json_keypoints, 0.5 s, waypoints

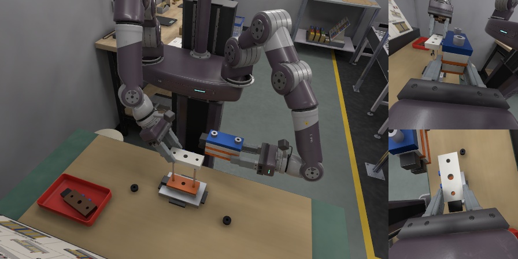R 424 78 201, 0 58 -81, 100 0 0, 46. L 352 265 202, 0 -99 -11, -100 0 0, 52. Base. Camera 926 283 784, -72 -21 -66, -32 94 6
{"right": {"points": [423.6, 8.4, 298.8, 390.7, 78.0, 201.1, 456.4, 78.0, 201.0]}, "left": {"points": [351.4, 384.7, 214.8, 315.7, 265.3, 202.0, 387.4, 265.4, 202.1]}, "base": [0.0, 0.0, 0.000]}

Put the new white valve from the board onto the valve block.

{"right": {"points": [424.6, 6.0, 228.1, 397.5, 76.8, 131.1, 452.8, 76.9, 131.4]}, "left": {"points": [351.0, 384.5, 214.9, 320.4, 265.0, 203.4, 382.0, 265.1, 203.5]}}
